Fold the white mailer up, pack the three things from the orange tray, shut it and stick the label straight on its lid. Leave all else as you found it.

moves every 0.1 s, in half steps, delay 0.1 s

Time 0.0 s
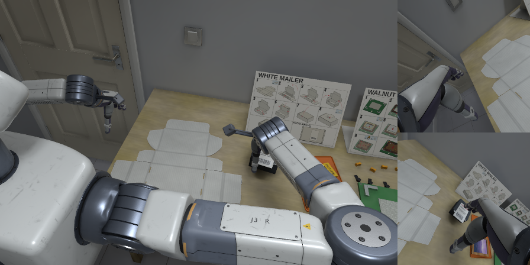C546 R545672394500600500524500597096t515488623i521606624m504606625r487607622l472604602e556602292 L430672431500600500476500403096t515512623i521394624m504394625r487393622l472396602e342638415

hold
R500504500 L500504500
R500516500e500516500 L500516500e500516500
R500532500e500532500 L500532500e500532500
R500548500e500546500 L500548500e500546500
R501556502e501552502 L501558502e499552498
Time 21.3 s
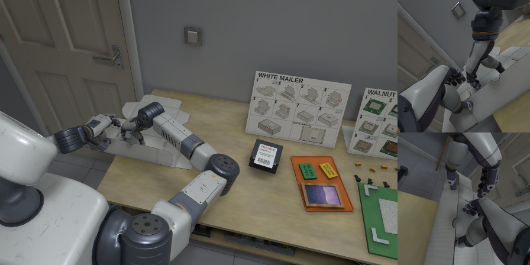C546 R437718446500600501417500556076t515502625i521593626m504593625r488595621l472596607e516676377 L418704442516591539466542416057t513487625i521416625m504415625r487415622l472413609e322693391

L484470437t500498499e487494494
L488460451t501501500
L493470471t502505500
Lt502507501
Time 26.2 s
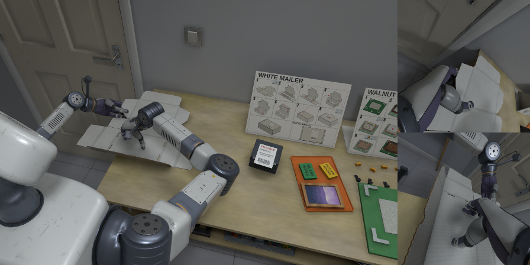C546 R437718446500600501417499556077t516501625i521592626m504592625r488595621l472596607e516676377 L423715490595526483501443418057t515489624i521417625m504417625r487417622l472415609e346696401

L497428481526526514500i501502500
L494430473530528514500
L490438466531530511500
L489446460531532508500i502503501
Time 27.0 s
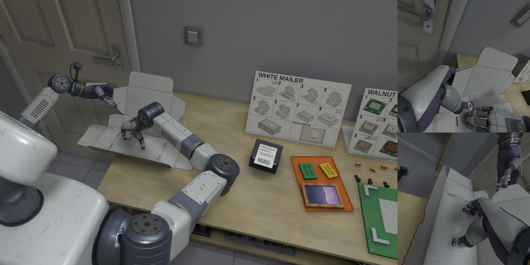C546 R437718446500600501417499556077t515500624i520592626m504592625r488595621l472596607e516676377 L418691475579552467475478406056t515489624i521417626m504417625r487417622l472415609e332689400

L474474415530530507500
L482486445519518504500
L503504508497500499500
L521518563480484494500
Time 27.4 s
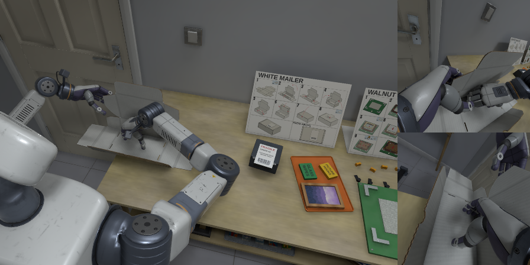C546 R437718446500600501417499556078t515500624i520593626m504593625r488595621l473596607e516676377 L414687462572560465462493408056t515489624i522417626m504417625r487417622l472415609e325690396

L527526583471478492500i500503499
L523534578471476495500i499503499
L521544570472474497500
L519552564473472496500i499501500
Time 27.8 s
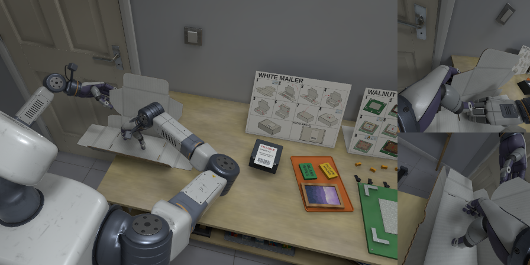C546 R437718446500600501417499556078t515500624i521593626m504593625r488595621l472596607e516676377 L419691476579551466474477406055t515489624i522420625m504417625r487417622l472415609e336689402

L519558559473470496500i499500500
L516548547479476497500i499499500
L510528527487486499500
Li500499500
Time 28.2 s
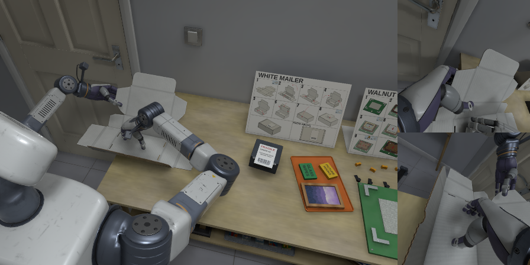C546 R437718446500600501417499556078t515500624i521593626m504593625r488595621l472596607e516676377 L422699486585544471487464407055t515489624i521420625m504417625r487417622l472415609e341689404

Li500498500
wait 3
L499504503
hold
hold
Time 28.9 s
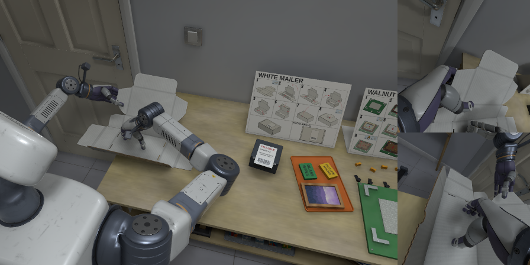C546 R437718446500600501417499556078t515500624i521593626m504593625r488595621l472596607e516676377 L422700486586544473490463408056t515489624i521418625m504417625r487417622l472415609e342690405

hold
R505504497
R510486494t500502501i500498500m500497501r500491500l500492503
R539480480498496501500t500513500i500492500m500493500
R573480466500494500500t501526499i500486500m500490500
R596490453500492500500t502533496i500483499m500490499
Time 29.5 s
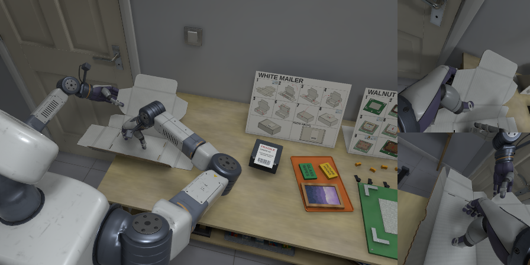C546 R439717444500600500417500555072t515504625i521591626m504590625r488588621l472590609e519675375 L422701487586544472490462408056t515489624i521418625m504417625r487417622l472415609e342690405

R602494452500490500500t500499499i500495499m500492500r500490500l500492500
R600496453500490500500t499499500i500489500m500488500r500488500l500491500e573488432 Li500500501
R599494454500490500500t499497501i500496500m500489500r500488500l500491499e569482433
R598494452498492501500t499501500m500494500r500495500l500492499 Li501501501
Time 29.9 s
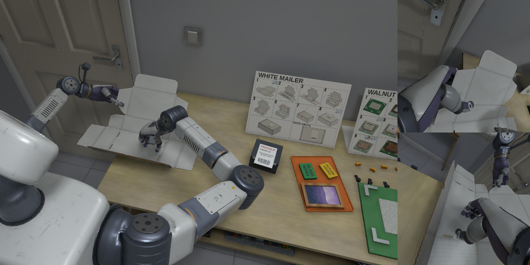C546 R459715435500600501414500550043t516520624i521577625m504578625r488579621l473581610e533674363 L422701487586544473490462408056t515489624i521417625m504417625r487417622l472415609e342690405

R598496452498492501500t500502500i500497500m500496500r500495500l500497500 L500500500
R596496453498490501500t500503499i500497500m500499500l500495500
R594498454499490498500t501516496i500491498m500496499l500497500
R578512462499492498500t500502500i500498500m500499500 Li500500499
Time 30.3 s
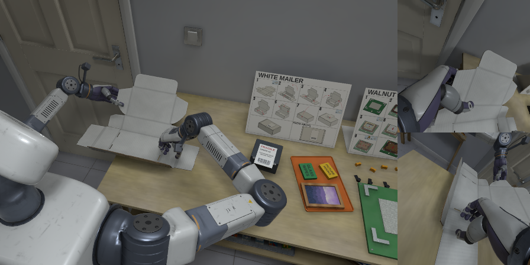C546 R478714426500600501411499545033t515523624i521571625m504571625r488571621l473575609e545671349 L422701487586544473490462408056t515489624i521418626m504417625r487417622l472415609e342690405

R558526472t501510498i500494499m500497499
R529536486t500497502i500502501m500501501
R511534495t500494502i500503501
R500524500t499492502m500501501
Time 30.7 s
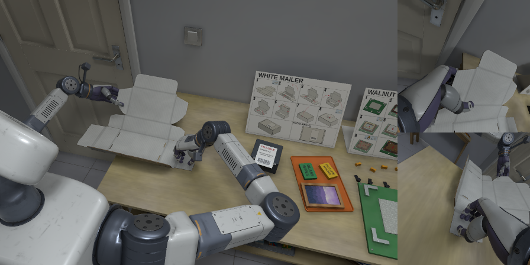C546 R490718420500600501409500542021t516531623i521566625m504569625r488570621l473572609e549671340 L422701487586544473490462408056t515489624i521418625m504417625r487417622l472415609e342690405

Rt499493501
Rt499492501i500505501 Li499500500
Rt499491501i500506501
Rt499490502i500507502m500501501
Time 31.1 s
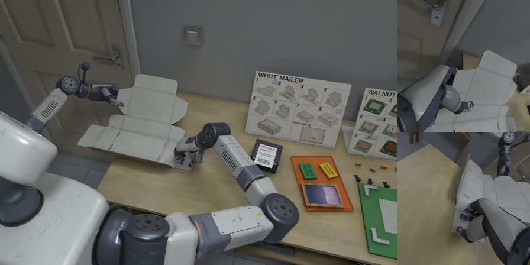C546 R490718420500600501409500542022t516529623i521565624m504568625r488570621l473572609e549671340 L422700487586544473490463408056t515489624i521418625m504417625r487417622l472415609e342690405

Rt499490502i500508502 L499490491506506501500e486494497
R502518499t499490502i501509502m500502501 L493472471515516502500i500500501
R502520499t499490502 L489456453524526504500
Rt499490502i501509502m499502501 L485452443525530506500
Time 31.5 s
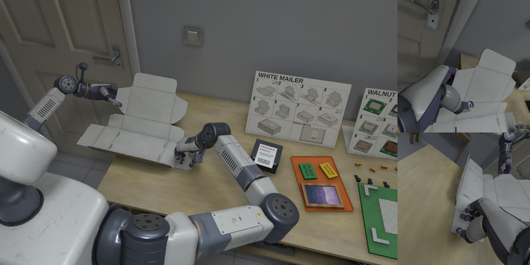C546 R490718420500600501409500542027t516526624i521567625m504569625r488570621l473572609e549671340 L420696482583547469482471406057t515489624i520417626m504417625r487417622l472415609e338689403

Ri500509501 L487456446523532507500t500502500i501498500m500499500r500499500l500498500
Rt498490501i500509501 L488468455521534508500
L485480462519536507500
Rt499489501 L485486462517536508500
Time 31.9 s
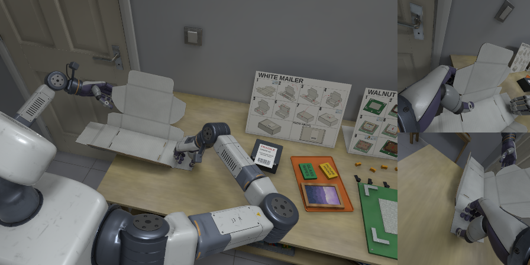C546 R489718420500600501409500542029t515526624i521570625m503569626r488570621l473572609e549671340 L417689473574555461465482408060t515490624i521414626m504416625r487416622l472413609e333688402

Rt499490501 L484488463518536510500i500502500
Rm500502500 L484490463516536511500
Ri500505501 L485492465516536511500t500503500i500499500m500496500r500496500l501499500
L487496468516536511500
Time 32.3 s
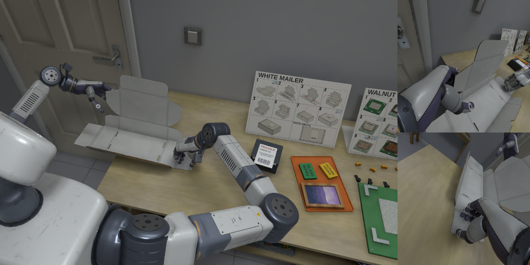C546 R489718420500600501409500542032t514524624i521571625m504570625r488570621l473572609e549671340 L413687464557566452442491419062t515491624i521413626m504416625r487415622l472413609e331685403

Rm501501500 L490498473517536513500t500503500l500498500
Rt500492501i499504501m501500500 L491502475517534513500
Rm500499500 L489504476517534513500i501501500
Ri499503501 L489504476517534513500i501502500
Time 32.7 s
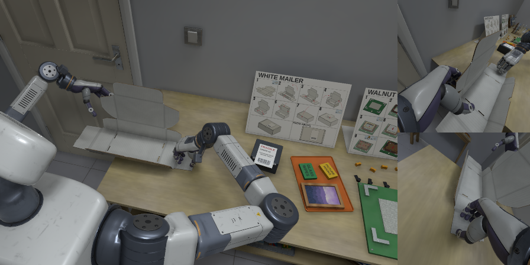C546 R489718420500600501409499542033t514523624i521571626m504571626r488570621l473572609e549671340 L410687459542575449427494431066t515493624i521411625m504413625r487412622l472411609e331682404

Rt501493501 L490504478517534513500
Rt502496501m500499500 L492506477517534513500
L492508477519534512500t500502500i501499500m500498500r500498500l500498499
Rt503497501i499502500 L494510475523532509500i501498500
